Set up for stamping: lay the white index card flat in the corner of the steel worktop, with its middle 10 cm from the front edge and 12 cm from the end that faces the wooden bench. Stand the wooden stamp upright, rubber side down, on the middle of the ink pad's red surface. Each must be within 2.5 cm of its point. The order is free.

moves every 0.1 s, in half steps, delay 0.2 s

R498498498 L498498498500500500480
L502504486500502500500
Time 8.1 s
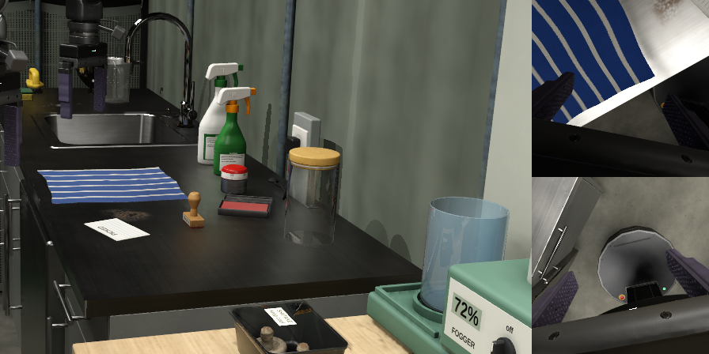C514 R395588586500600500458500409110e317514556 L405590729500600500458500409110e345512671

L512512466500508500500
R498500498 L524522445500512500500
L534532428500512500500
L539538417500514500500
L540540413500516498500
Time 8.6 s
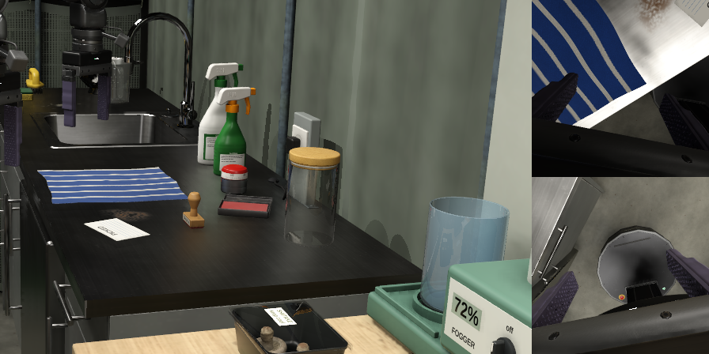C514 R395588586500600500458500409110e317514556 L409594720499600500453500412098e344512669

L540540411500516498500
L542540411500516500500
L542540411500516500500
L542540411500516498500
L540542413498516498500
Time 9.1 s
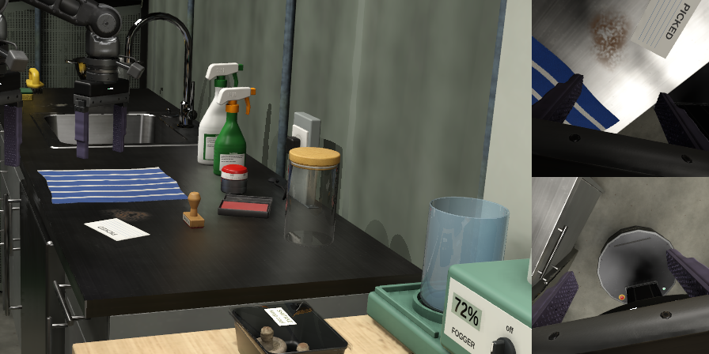C514 R395588586500600500458500409110e317514556 L421606696499600501440500420090e345512670

L537548417498516498500
L531556434500516498500
L521560453500514498500
L511556473500512498500
L503548488500512498500
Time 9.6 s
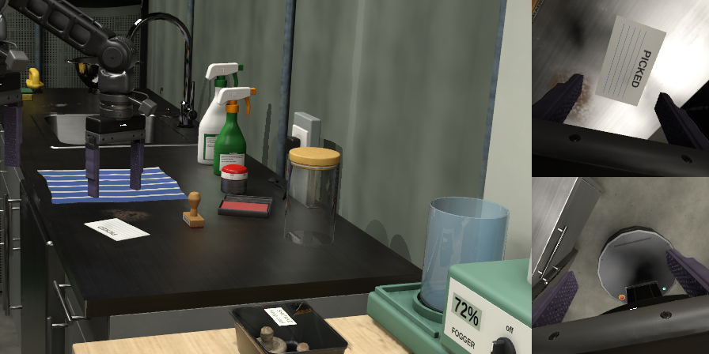C514 R395589586500600500458500409110e317514556 L432620675500600500428500430090e354515678

L498530496
L496510498500502500500
hold
L498498500
L498498500
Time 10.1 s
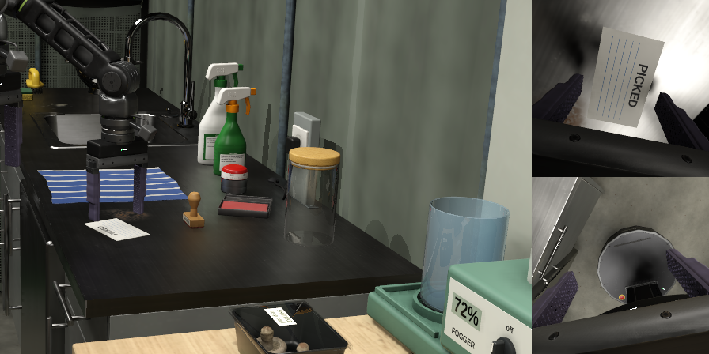C514 R395589586500600500458500409110e317514556 L433630672500600500424500435090e360519683

L498510498
L500528496
L500534496
L500526498e512514519
L498512498
hold
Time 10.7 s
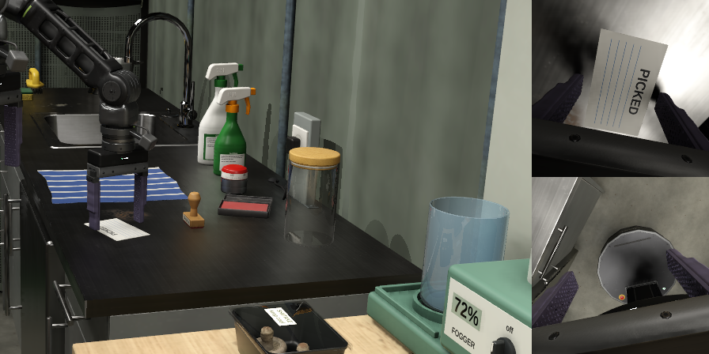C514 R395589586500600500458500409110e317514556 L433635672500600500424500435090e363521685

hold
L498500498500500500484
hold
hold
hold
hold
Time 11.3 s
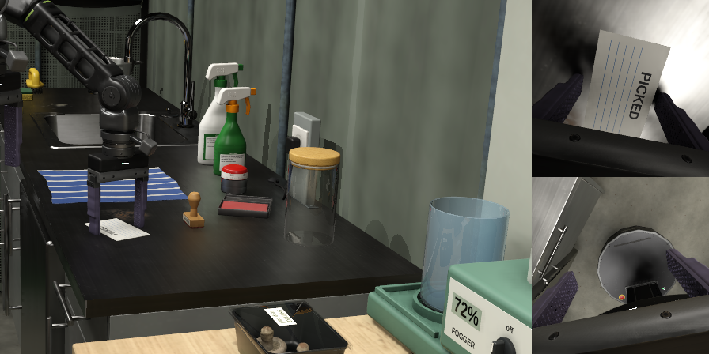C514 R395588586500600500458500409110e317514556 L433636672500600500424500435087e364522687

hold
L498488498
L498474496
L501462488
L502462482
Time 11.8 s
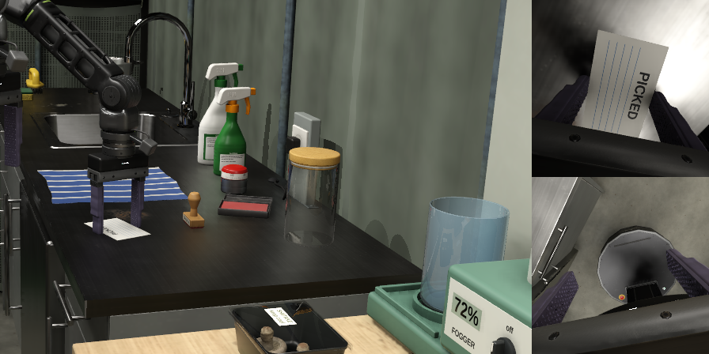C514 R395589586500600500458500409110e317514556 L433636672500600500424500435076e364522687

L500476486
L499490494
hold
hold
hold
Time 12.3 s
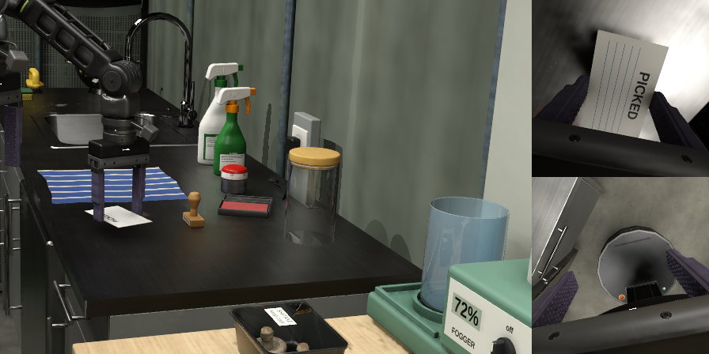C514 R395589586500600500458500409110e317514556 L434629669500600500424500435076e362520684

hold
L496498498
L494496499
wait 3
L505498477
L512498450
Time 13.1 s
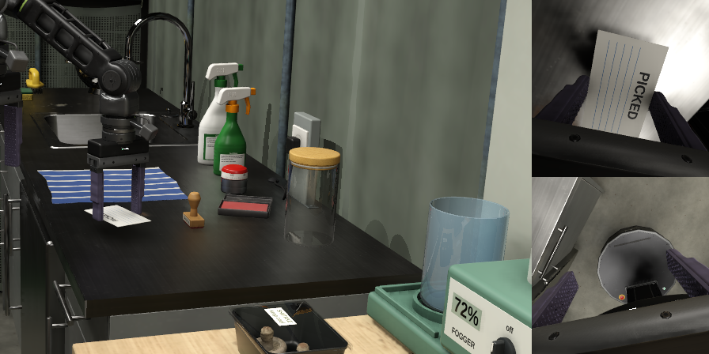C514 R395589586500600500458500409110e317514556 L434629669500600500424500435076e361520684

L520498429
L523498417
L524498413
L524496411
L524496411
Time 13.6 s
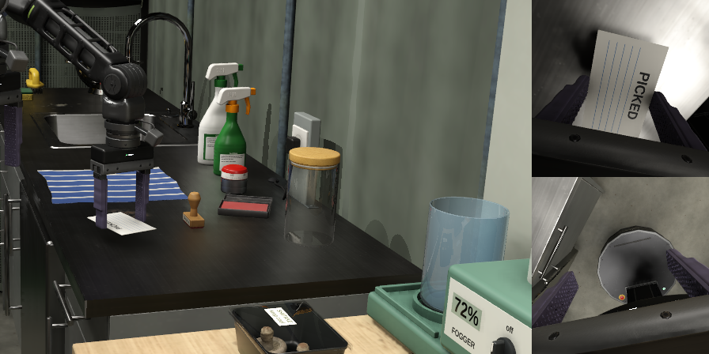C514 R395589586500600500458500409110e317514556 L438629654500600500424500435076e369524686

L524498411
L524498411
L522502415
L520510427e549536472
L515520440
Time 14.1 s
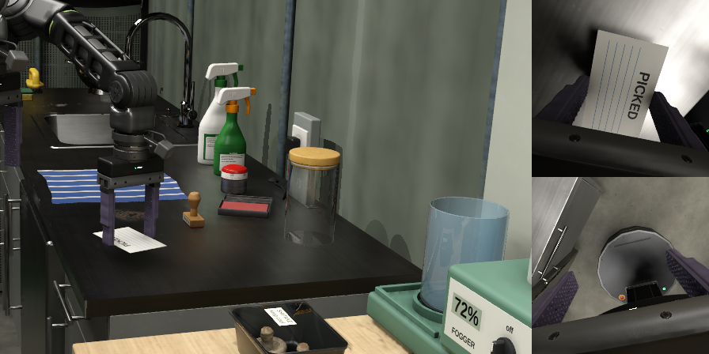C514 R395588586500600500458500409110e316514556 L446628630499600500424500435076e385533681

L510528461
L504530479
L501524492
L500514496
L498506498
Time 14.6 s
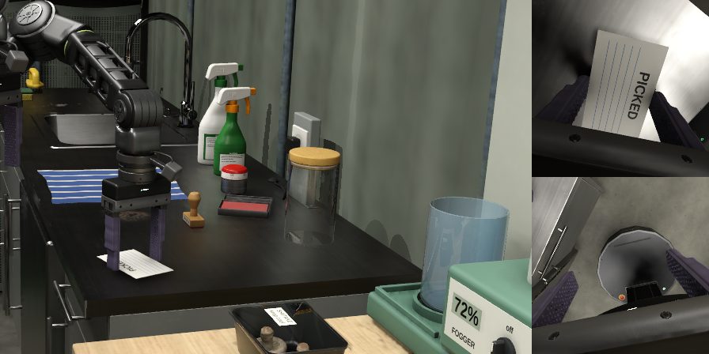C514 R395589586500600500458500409110e316514556 L450635616499600501424500435076e395541675

hold
hold
L498502500500500498512
hold
L498502500500500500500
hold
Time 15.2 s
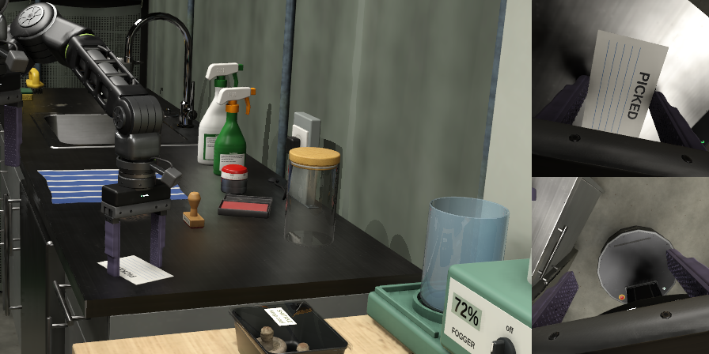C514 R395589586500600500458500409110e317514556 L450636615500600500424500435076e396541675

L498502500
hold
hold
hold
L499480506
L500458516500500500463
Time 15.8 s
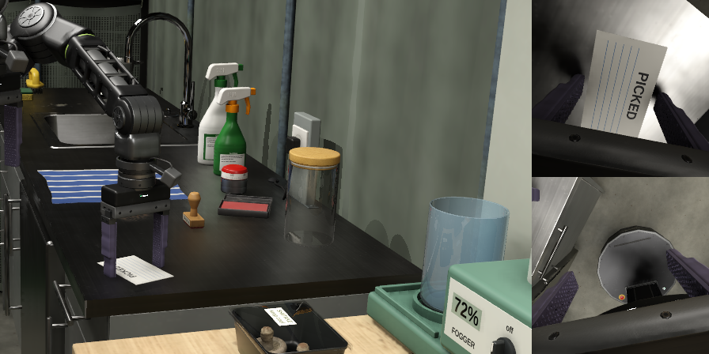C514 R395589586500600500458500409110e317514556 L450636615500600500424500435088e396542674

L507444540498500496500
L512446565495498495500
L514458585493498495500e455474544
L517472595493498495500e455478546
L519478598491496493500e454478538
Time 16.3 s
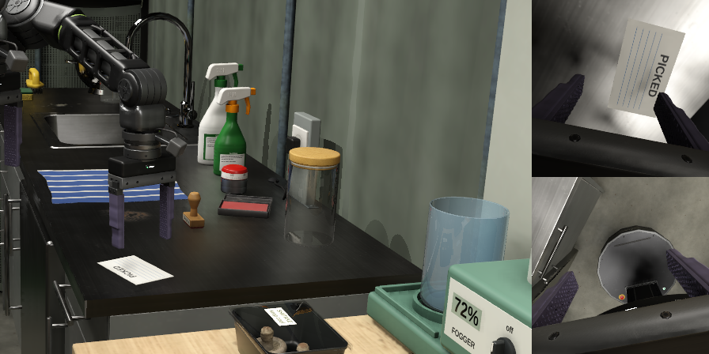C514 R395588586500600500458500409110e316514556 L452625626503600497424500435083e389536679

L519478598491496491500e453480530
L519478598491498491500
L519478598491498491500
L519478596491496491500
L519478596491496491500
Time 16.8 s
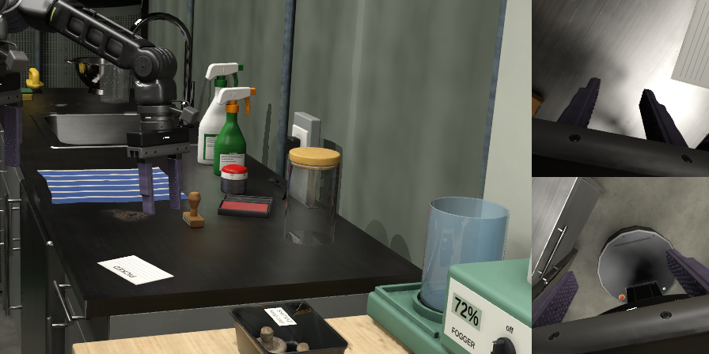C514 R395589586500600500458500409110e317514556 L458619654510599489426500433051e376530689

L519478596491496491500
L519480594491496491500
L518484585493498491500e493514527
L516490571493498493500e497516529
L514502549493496493500e501516524
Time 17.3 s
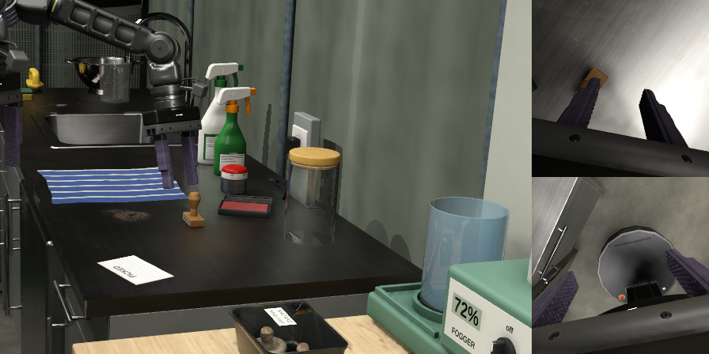C514 R395588586500600500458500409110e317514556 L464614681519596480429500430051e369529694

L511510529495498493500
L506508515
hold
hold
hold
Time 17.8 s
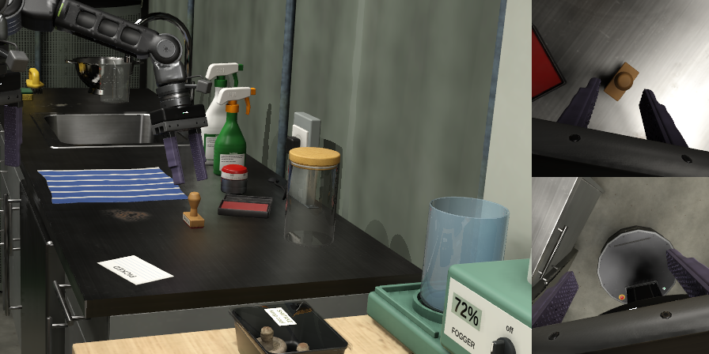C514 R395589586500600500458500409110e316514556 L468615691524594476429500429051e369532700

L498498498
L498500498
L501514492
L506530485
L510538483
L508540485
L507534487
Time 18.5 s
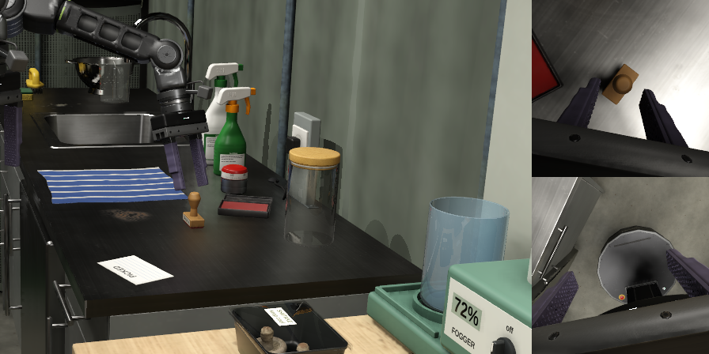C514 R395588586500600500458500409110e317514556 L469619690524594476429500429051e370534701

L505524489
L501512494
hold
L498496498
L498496498500500500460
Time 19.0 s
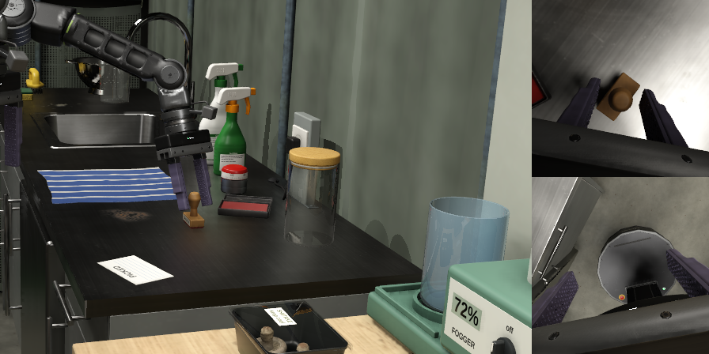C514 R395588586500600500458500409110e316514556 L471627687524594476429500429051e374537702

L498496498500500500460
L498498500500500500460
hold
L498498498500500500460
L498498498500500500464
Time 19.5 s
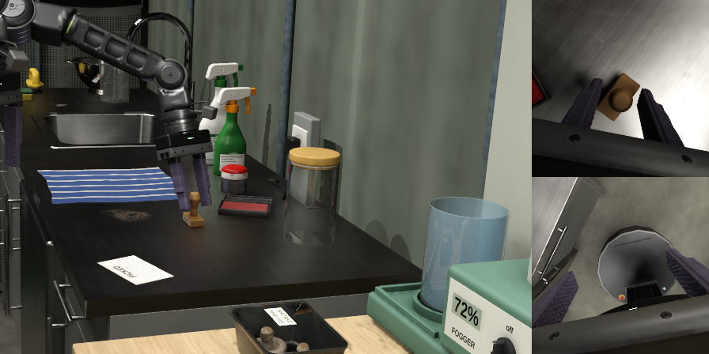C514 R395589586500600500458500409110e316514556 L471627687524594476429500429041e374537702

hold
hold
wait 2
L498482500
L498464502
L505454505
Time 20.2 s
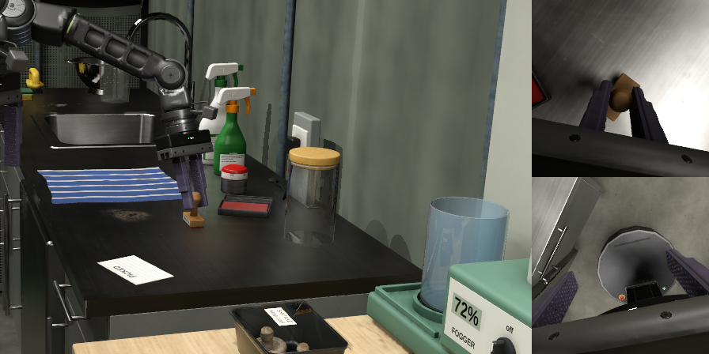C514 R395589586500600500458500409110e317514556 L471627687524594476429500429025e374538702

L511454511
L507472509
L500490504
hold
hold
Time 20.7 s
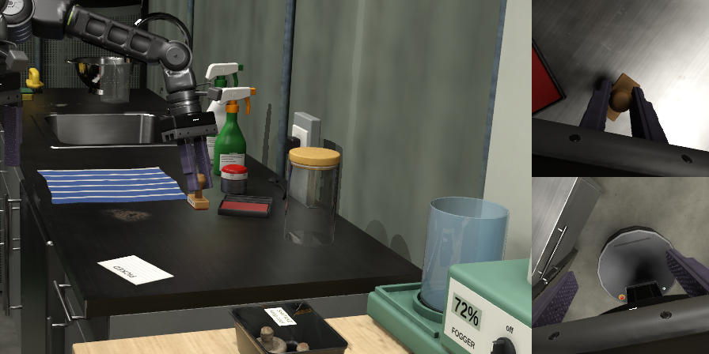C514 R395589586500600500458500409110e316514556 L473618689524594476429500429025e374536701

L512496513500480498500
L528496529500460498500
L539496540500450500500
L546496549500444500500
L546496553500440498500
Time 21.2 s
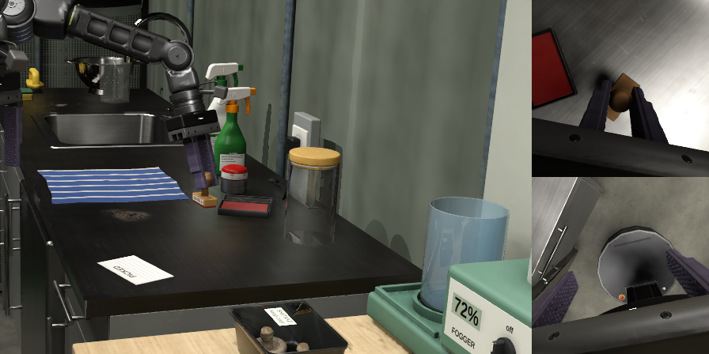C514 R395588586500600500458500409110e316514556 L478618693529594481445500417025e375536700

L546496553500436498500
L546496553502436500500e539528489
L546500553502438500500
L538508546502442498500
L528514535502450498500
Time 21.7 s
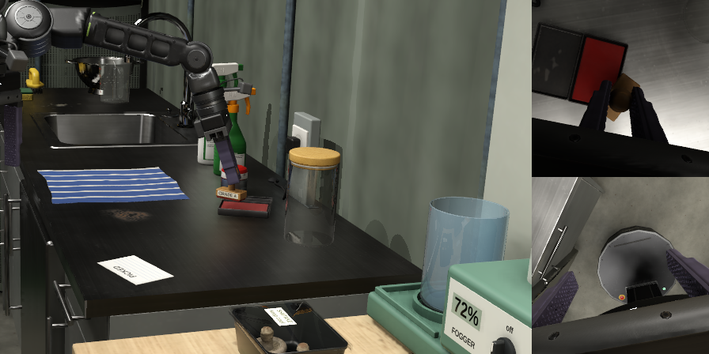C514 R395588586500600500458500409110e316514556 L491618708534594500501500400025e384542697

L519518524500466500500
L510522513500480500500
L503516506
L498508500
L496504498
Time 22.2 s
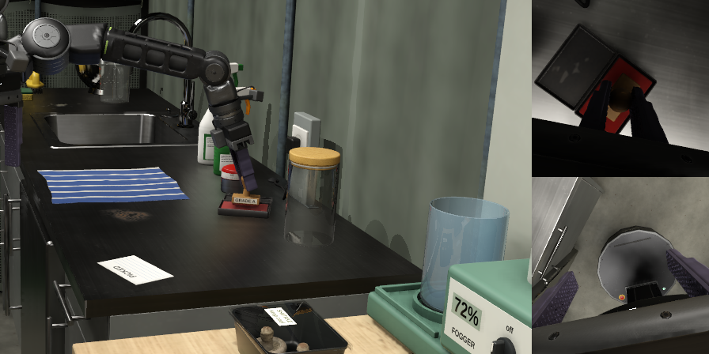C514 R395589586500600500458500409110e316514556 L498623716532594512535500406025e393550694

hold
hold
L498498498500500500521
hold
hold
hold
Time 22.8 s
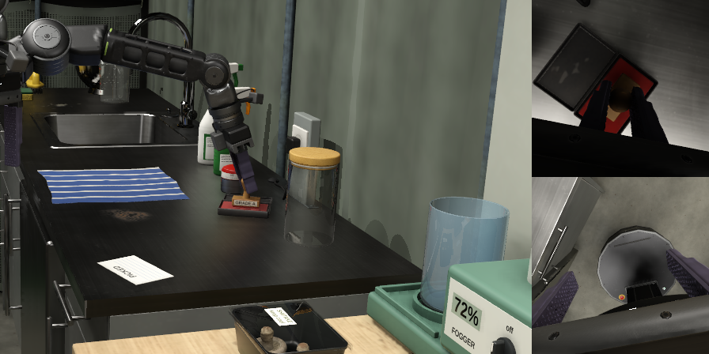C514 R395589586500600500458500409110e316514556 L498624716532594512535500406025e393550694

hold
hold
L496494500
L490478497
L481458494
